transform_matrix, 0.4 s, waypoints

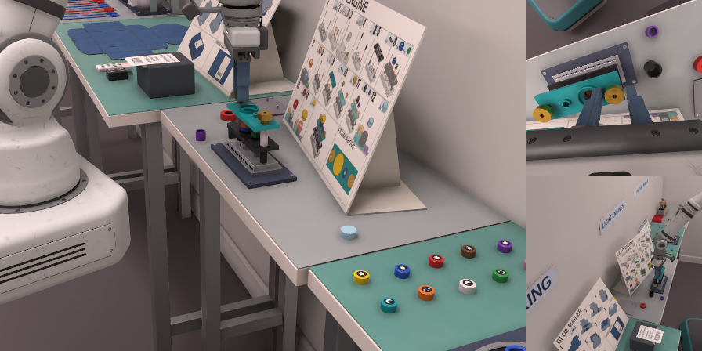R 482 73 121, 1 0 -100, 46 89 0, 32. Base. Camera -191 -827 481, 57 70 -42, 78 -62 2
matrix: -0.886 0.464 0.007 0.482 0.464 0.886 0.000 0.073 -0.006 0.003 -1.000 0.121; gripper: 0.032
base: 0.000 0.000 0.000

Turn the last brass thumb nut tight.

matrix: -0.914 -0.406 0.005 0.482 -0.406 0.914 0.005 0.073 -0.006 0.002 -1.000 0.122
